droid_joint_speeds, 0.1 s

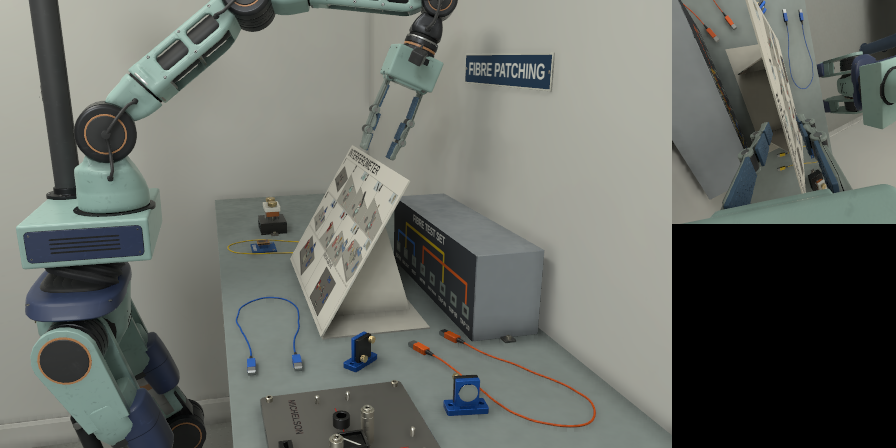R joints -7 46 -28 55 14 105 73, 539 -65 295, -39 0 -92, -92 0 39, 45. Torso joints 406. Base. Camera 226 -1198 460, 19 95 -27, 98 -20 -1

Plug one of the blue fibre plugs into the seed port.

[0.03, 0.24, 0.03, -0.02, -0.04, 0.15, 0.00, 0.67, 0.000, 0.000, 0.000, 0.00]
